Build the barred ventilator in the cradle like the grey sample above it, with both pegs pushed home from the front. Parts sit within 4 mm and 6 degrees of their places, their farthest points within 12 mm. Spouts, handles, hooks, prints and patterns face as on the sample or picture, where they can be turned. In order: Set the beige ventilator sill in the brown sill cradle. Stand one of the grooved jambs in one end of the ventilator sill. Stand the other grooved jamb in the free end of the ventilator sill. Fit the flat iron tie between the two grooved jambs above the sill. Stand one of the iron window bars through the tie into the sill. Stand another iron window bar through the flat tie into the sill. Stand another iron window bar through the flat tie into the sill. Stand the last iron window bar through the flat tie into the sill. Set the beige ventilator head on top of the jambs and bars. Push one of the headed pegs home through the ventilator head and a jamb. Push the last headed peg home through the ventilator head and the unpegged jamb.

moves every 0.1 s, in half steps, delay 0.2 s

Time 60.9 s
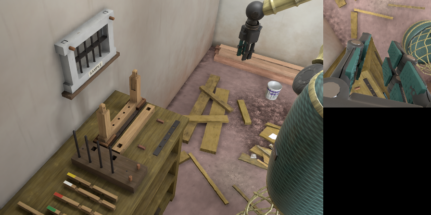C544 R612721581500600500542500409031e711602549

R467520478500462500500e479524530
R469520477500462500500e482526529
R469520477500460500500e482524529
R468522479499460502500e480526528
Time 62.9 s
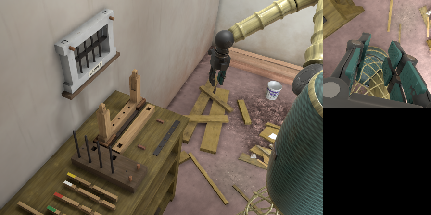C544 R579746558501600499596500529031e684632579

R470520475502462501500
R469520477502462501500
R471522478500462500500
R473522479500462500500e471536516
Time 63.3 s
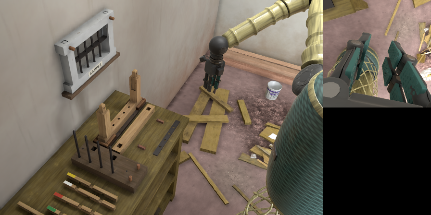C544 R572750553500600500583500556031e677641583

R472522476499462502500e472540514
R472520476499462502500e477554513
R471520478500462500500
R473520479500462500500
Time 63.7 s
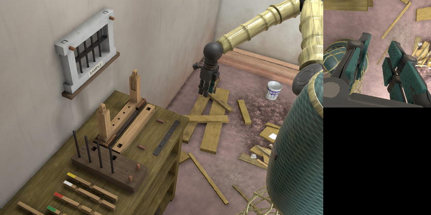C544 R566755549500600500563500577031e671650587

R471522478500462500500
R471522478500462500500
R472522476500460500500
R474520477502460501500
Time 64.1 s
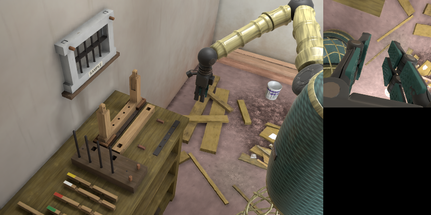C544 R560760544500600499539500592031e665662589

R473520479502462501500
R471522478500462500500
R471522478500462500500
R473522479500462500500
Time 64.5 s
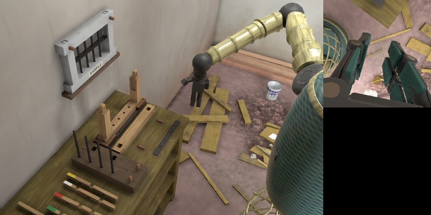C544 R554765540500600500510500600031e658671590

R473520479500462500500
R473520479500462500500
R473520479499462502500
R473522479499462502500e469540495
